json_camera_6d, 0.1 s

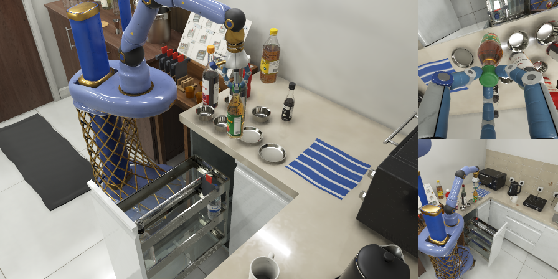R 101 -196 1354, 8 76 64, 3 -64 76, 25, tips 0 -19 145, 19 10 146, -19 11 146. Base. Camera 1480, 1 -76 -65
{"arm": {"position": [0.101, -0.196, 1.354], "rotation": [-0.997, 0.039, 0.072, 0.030, -0.644, 0.764], "gripper": 0.025, "thumb": [0.000, -0.019, 0.145], "index": [0.019, 0.010, 0.146], "middle": [-0.019, 0.011, 0.146]}, "base": [0.000, 0.000, 0.000]}

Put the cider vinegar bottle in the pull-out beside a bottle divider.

{"arm": {"position": [0.055, -0.173, 1.344], "rotation": [-0.996, 0.010, 0.092, 0.065, -0.636, 0.769], "gripper": 0.010, "thumb": [0.000, -0.002, 0.136], "index": [-0.006, -0.003, 0.130], "middle": [0.006, -0.002, 0.130]}, "base": [0.000, 0.000, 0.000]}
